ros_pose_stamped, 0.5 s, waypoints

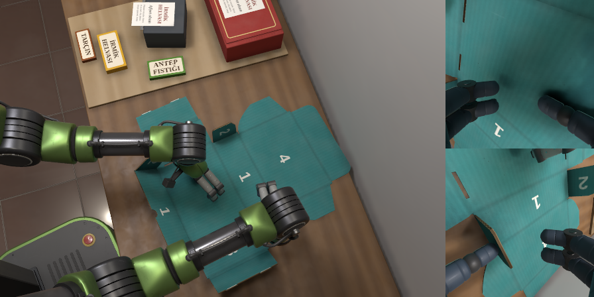R 659 -172 71, 17 56 -81, 22 78 59, 46, tips 0 -32 129, 12 31 131, -12 30 130. L 558 -59 14, 14 -46 -88, -24 84 -48, 41, tips 0 28 127, 12 -30 131, -12 -30 131. Base. Camera 433 -381 1208, 16 31 -94, 89 -46 0
right_pose: {position: {x: 0.6592, y: -0.1715, z: 0.0708}, orientation: {x: 0.131, y: 0.942, z: 0.305, w: 0.046}}
right_gripper: {position: 0.0457}
right_thumb: {thumb_x: 0.0000, thumb_y: -0.0322, thumb_z: 0.1294}
right_index: {index_x: 0.0115, index_y: 0.0307, index_z: 0.1309}
right_middle: {middle_x: -0.0115, middle_y: 0.0305, middle_z: 0.1304}
left_pose: {position: {x: 0.5581, y: -0.0589, z: 0.0142}, orientation: {x: -0.137, y: 0.959, z: -0.245, w: 0.038}}
left_gripper: {position: 0.0414}
left_thumb: {thumb_x: 0.0000, thumb_y: 0.0281, thumb_z: 0.1266}
left_index: {index_x: 0.0115, index_y: -0.0304, index_z: 0.1308}
left_middle: {middle_x: -0.0115, middle_y: -0.0304, middle_z: 0.1308}
base: {forward: 0.0000, left: 0.0000, turn_left: 0.000}

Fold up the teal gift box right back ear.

right_pose: {position: {x: 0.6648, y: -0.1132, z: 0.0463}, orientation: {x: 0.166, y: 0.943, z: 0.284, w: 0.051}}
right_gripper: {position: 0.0450}
right_thumb: {thumb_x: 0.0000, thumb_y: -0.0308, thumb_z: 0.1289}
right_index: {index_x: 0.0115, index_y: 0.0304, index_z: 0.1308}
right_middle: {middle_x: -0.0115, middle_y: 0.0306, middle_z: 0.1303}
left_pose: {position: {x: 0.5573, y: -0.0587, z: -0.0019}, orientation: {x: -0.135, y: 0.956, z: -0.257, w: 0.036}}
left_gripper: {position: 0.0619}
left_thumb: {thumb_x: 0.0000, thumb_y: 0.0530, thumb_z: 0.1341}
left_index: {index_x: 0.0115, index_y: -0.0308, index_z: 0.1301}
left_middle: {middle_x: -0.0115, middle_y: -0.0308, middle_z: 0.1301}
